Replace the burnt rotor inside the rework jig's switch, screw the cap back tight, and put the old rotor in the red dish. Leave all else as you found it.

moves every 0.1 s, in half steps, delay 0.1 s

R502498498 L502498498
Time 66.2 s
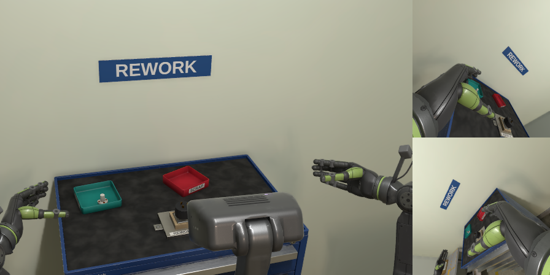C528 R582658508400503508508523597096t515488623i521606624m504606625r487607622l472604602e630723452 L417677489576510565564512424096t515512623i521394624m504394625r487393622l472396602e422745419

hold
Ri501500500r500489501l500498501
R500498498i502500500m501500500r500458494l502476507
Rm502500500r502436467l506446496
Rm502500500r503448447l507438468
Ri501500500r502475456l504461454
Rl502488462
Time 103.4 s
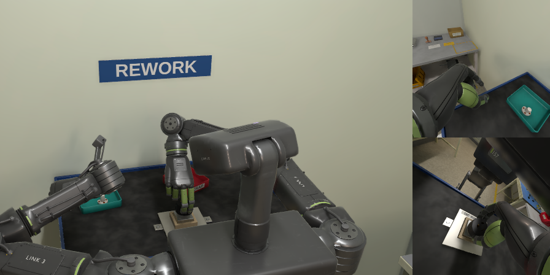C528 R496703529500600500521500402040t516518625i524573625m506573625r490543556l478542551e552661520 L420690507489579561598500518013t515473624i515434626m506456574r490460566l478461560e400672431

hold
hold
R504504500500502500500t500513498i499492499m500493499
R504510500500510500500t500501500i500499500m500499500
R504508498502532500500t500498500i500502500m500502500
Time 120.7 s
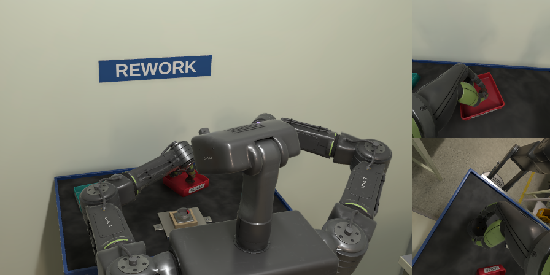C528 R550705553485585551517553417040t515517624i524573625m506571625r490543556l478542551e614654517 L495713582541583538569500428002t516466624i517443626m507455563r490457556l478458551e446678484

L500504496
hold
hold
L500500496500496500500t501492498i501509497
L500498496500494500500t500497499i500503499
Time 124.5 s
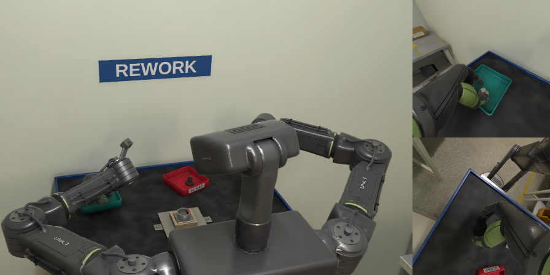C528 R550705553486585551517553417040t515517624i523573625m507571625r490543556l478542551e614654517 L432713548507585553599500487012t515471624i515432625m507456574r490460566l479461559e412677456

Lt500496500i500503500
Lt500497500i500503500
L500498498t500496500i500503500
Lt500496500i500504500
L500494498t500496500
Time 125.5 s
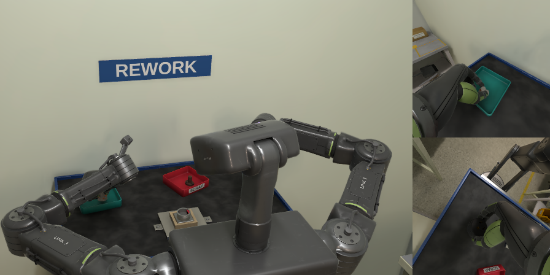C528 R550705553486585551517553417040t515517624i523573625m507571625r490543556l478542551e614654517 L432709548507585553599500487001t515464624i515439625m507456574r490460566l479461559e412676456

Lr500500497l501500497
Lt501491497i501508498m500500497r500500497l501499497
Lm500500497r500500497
Lm500500497r500500497l500500498
Lm500500497r500500497l500500498
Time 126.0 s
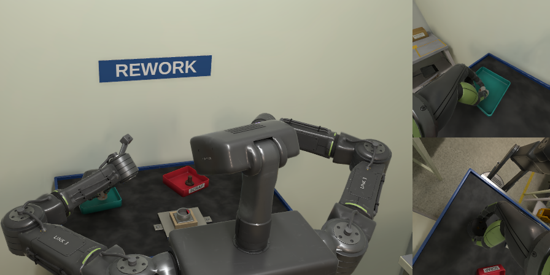C528 R550705553486585551517553417040t515517624i523573625m507571625r490543556l478542551e614654517 L432709548507585553599500487001t515463624i516439625m507456569r490460561l479460555e412675456

hold
Lm500500497r500499497l500499498
L500486498
L500466498m500500497l500499498e503480506
L508448495498506500500m500500497r499499499e498470500
L521442490496516498500
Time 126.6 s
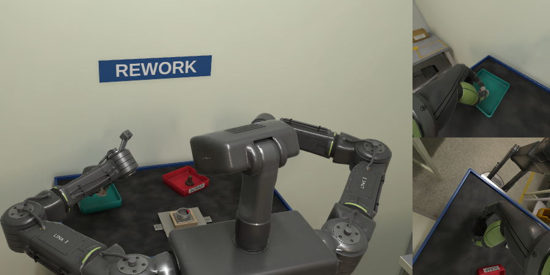C528 R550705553486585551517553417040t515517624i523573625m507571625r490543556l478542551e614654517 L432705548507585553599500487001t515463624i516439625m507456565r491459557l479459552e412674456

L539454486494532497500
L556476482491552495500m500499499r500498499l500499499
L568492479489562495500
L570498478488564497500e491496487
L572498480486564500500e496494496
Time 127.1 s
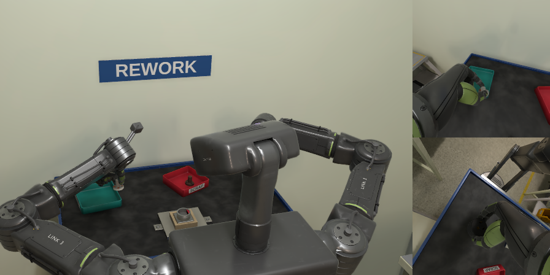C528 R550705553486585551517553417040t515517624i523573625m507571625r490543556l478542551e614654517 L447697544529588537585494448001t515463624i516439625m507455562r490457556l478458551e409670453

L574496480488564501500e503496506
L578498479488564501500e507498513
Re498500500 L576498480486564503500e514496521
L576498480489564505500e521498530
Re498500500 L578498479489564505500e526498535
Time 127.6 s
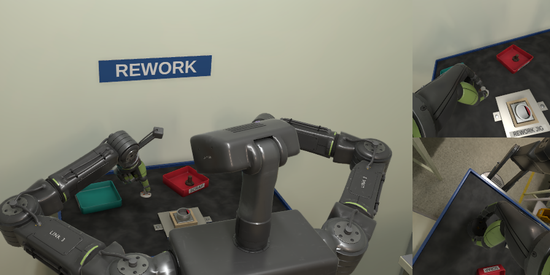C528 R550705553486585551517553417040t515517624i523573625m507571625r490543556l478542551e614654516 L470698537540592500535485408001t515463624i516439625m507455562r490457556l478458550e412668456

L578496479491566507500
L578498479491566509500
L578498479493562511500
L574498480495560511500
L558504482495548509500
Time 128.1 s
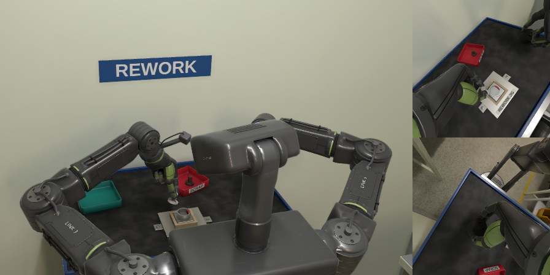C528 R550705553486585551517553417040t515517624i523573625m507571625r490543556l478542551e614653516 L489697532525593474484478404001t515463624i516439625m507455562r490457556l478458550e420667466

L533514488496526504500
L513514493500510502500
L502506496
hold
hold
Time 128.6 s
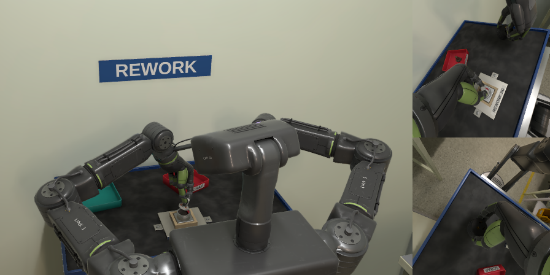C528 R550705553485585551517553417040t515517624i523573625m507571625r490543556l478542551e614653516 L495700530516594469467475409001t515463624i516439625m507455562r490457556l478458550e426668472

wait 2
L498508498
Rt500524494i499486497 L496516496
L496514496
L498508498
L502506498
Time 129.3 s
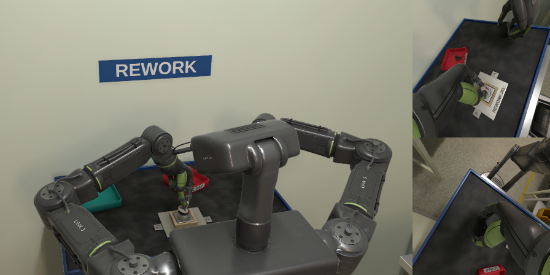C528 R550705553485585551517553417040t514517624i524573625m507572625r490543556l478542551e614654516 L495703530517594469467475409001t515463624i516439625m507455562r490457556l478458550e425669471

L504506498
Rt503524495 L502504498502502496500
L500502498503502490500
L496502496506500481500
L491504495509500475500e471528471
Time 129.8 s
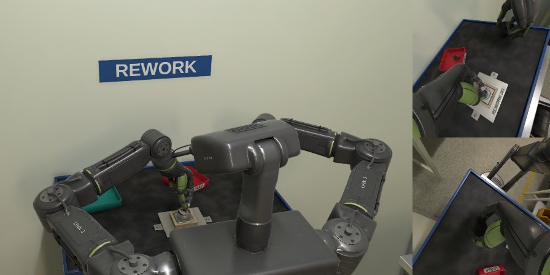C528 R550705553485585551517553417040t514517624i524573625m507572625r490543556l478542551e614654516 L496705530521593470466478409001t515463624i516439625m507455562r490457556l478458550e423673469

L489504495511500469500
L489504493510500465500
Rt504524495m499490498 L489506495509498469500
L489506495508498477500i501509497
L494504497505500487500
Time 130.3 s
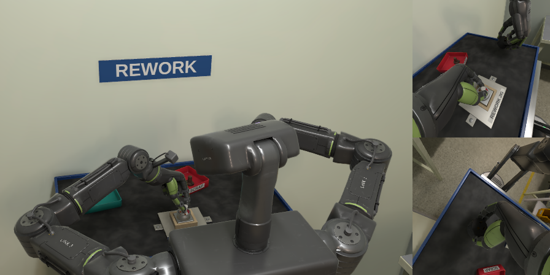C528 R550705553485585551517553417040t514517624i524573625m507572625r490543556l478542551e614654516 L494706530545587478463495407001t515463624i516439625m507455562r490457556l478458550e416682461

L498504496
hold
hold
hold
Lt500496499i501504499
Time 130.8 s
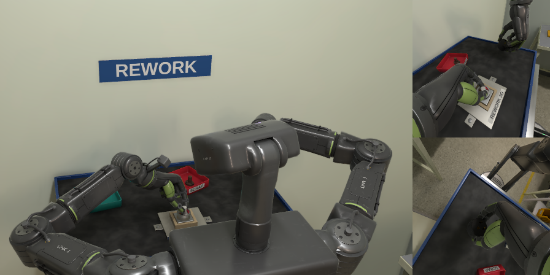C528 R550705553485585551517553417040t516517624i524573625m506571626r490543556l478542551e614654516 L493707529549585480463499407001t515463624i516440625m507455562r490457556l478458550e415685458

L500498498t500499500i500500501
Lt500502500i500498500
Lt500504500i500496500
L502496498t500508500i500494499m500500502r500501502l500501501
L500492498t500508500i500494500m500501507r500500504l501502505
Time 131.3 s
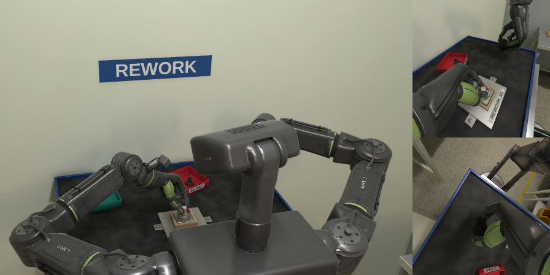C528 R550705553485585551517553417040t516517624i524573625m506571626r490543556l478542551e614654516 L493707529549585479463499407006t515466624i516437625m507455562r490457556l478458550e415685458

L500478496i499497500m500502508r500501504l500502504
L499464494m499502508r500503504l501502504
L497458490m499500502r500503504l500501504
L497464486m499500502r500500503
L497476490m500500502r500499504l500499503
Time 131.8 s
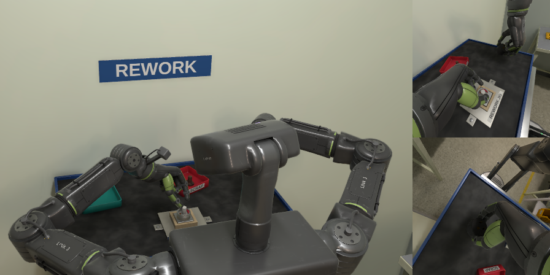C528 R550705553485585551517553417040t516517624i524573625m506571626r490543556l478542551e614654516 L493700528549585480463499407014t515473624i515432625m506457571r490460562l478461557e415682459

Lm500500502r500500502l501500502
Lm500500502r500500502
L500500498m500499502r500501501
hold
hold
L489482493500494504500
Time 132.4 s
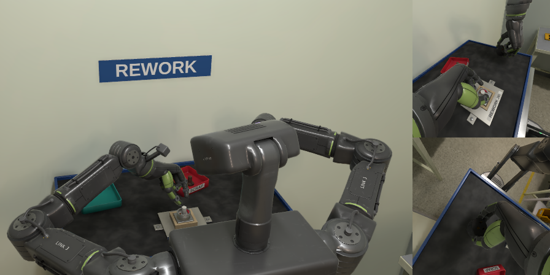C528 R550705553485585551517553417040t516517624i524573625m506571626r490543556l478542551e614654516 L493698528549585479463499407014t515473624i515432625m506457574r490460566l479461559e414681459

R498496496 L473468489501484506500
R479492488494500499500 L444470480501464512500
R455488479486500500500 L416484471502444518500
R431482471480498498500t501524495m500490497 L402490466504434518500e456464424
R414478465475498497500 L400490467503432514500e464470427
